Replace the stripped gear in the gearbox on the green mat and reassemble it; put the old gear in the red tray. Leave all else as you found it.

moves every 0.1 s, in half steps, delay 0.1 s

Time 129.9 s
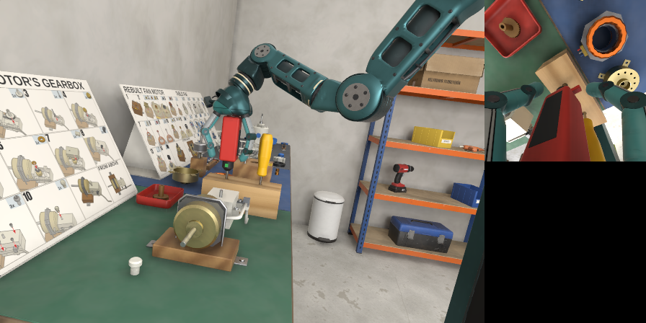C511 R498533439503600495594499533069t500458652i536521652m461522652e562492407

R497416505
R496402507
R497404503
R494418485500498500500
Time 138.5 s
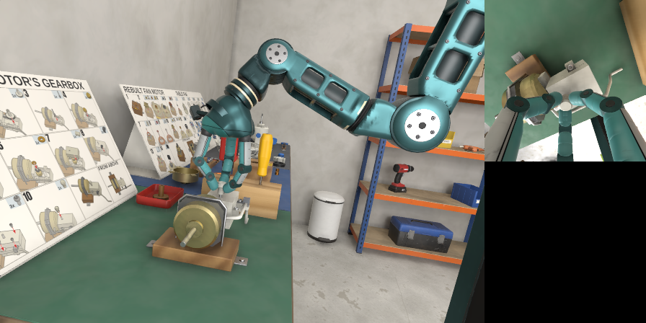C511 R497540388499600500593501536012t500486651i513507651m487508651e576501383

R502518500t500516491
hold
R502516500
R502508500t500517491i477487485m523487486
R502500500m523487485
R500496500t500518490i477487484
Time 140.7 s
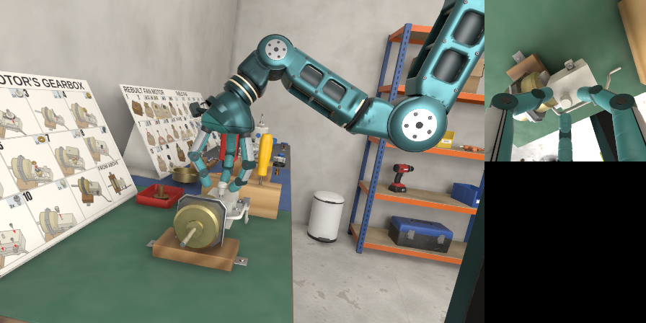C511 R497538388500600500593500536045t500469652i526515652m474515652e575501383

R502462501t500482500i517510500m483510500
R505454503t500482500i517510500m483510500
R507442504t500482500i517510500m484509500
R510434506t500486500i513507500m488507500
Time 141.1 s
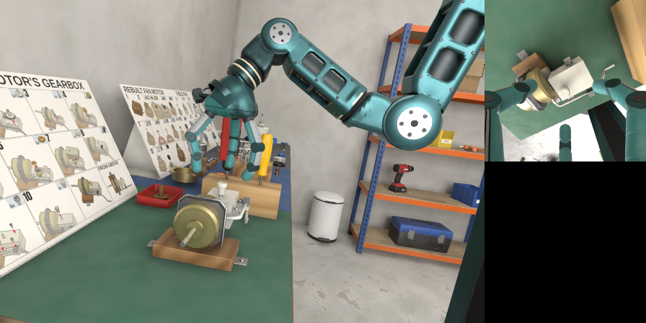C511 R498530389500600500593500536091t500446652i546527652m453527652e574501384

R510446508
R510468508
R508486506
hold
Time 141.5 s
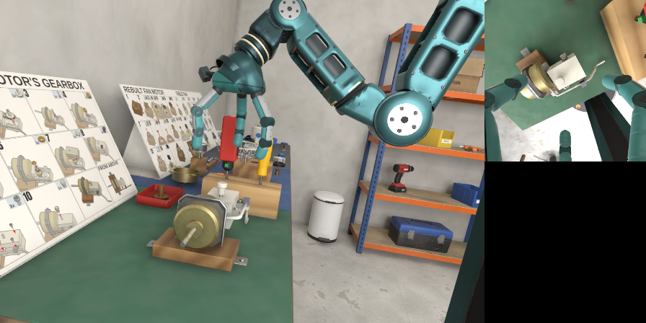C511 R500520390500600500593500536113t500435652i556532652m444532652e570500385

hold
hold
hold
hold
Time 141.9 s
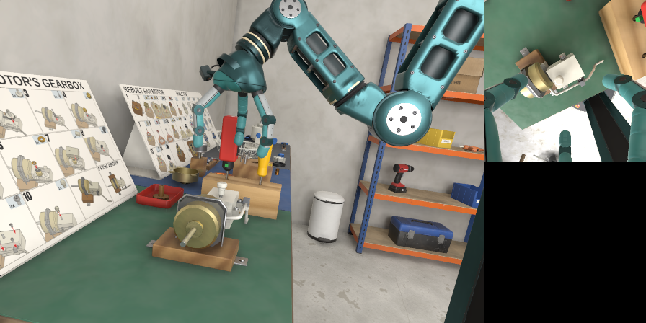C511 R500520390500600500593500536113t500435652i556532652m444532652e570500385

hold
hold
hold
hold
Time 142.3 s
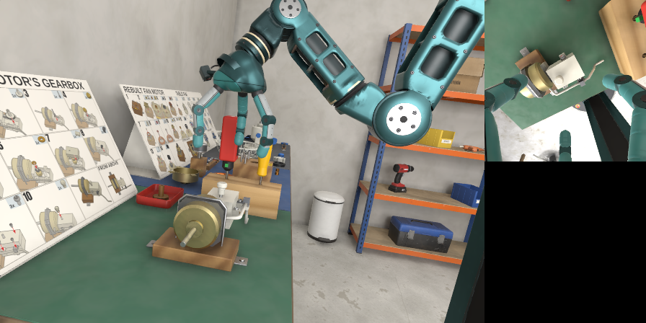C511 R500520390500600500593500536113t500435652i556532652m444532652e570500385

done
